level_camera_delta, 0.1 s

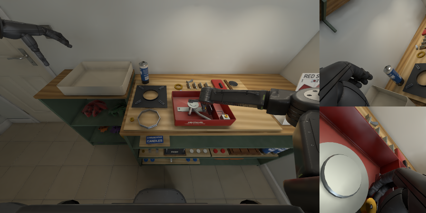R 281 510 448, 21 97 -8, 35 0 94, 34, tips 11 16 104, 20 63 105, 6 63 105, -8 34 51, -18 34 46. L -361 155 390, 16 95 26, -50 31 -81, 81, tips 13 10 103, 18 -89 104, 3 -90 105, -11 -90 102, -24 -88 86. Base. Head 0 48. Camera 562, 0 74 67, 100 0 0

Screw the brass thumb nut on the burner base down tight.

R500500500500500500501t501500500i499500500m500500500r500500502l501498503 L500500500500500500500 B500500500
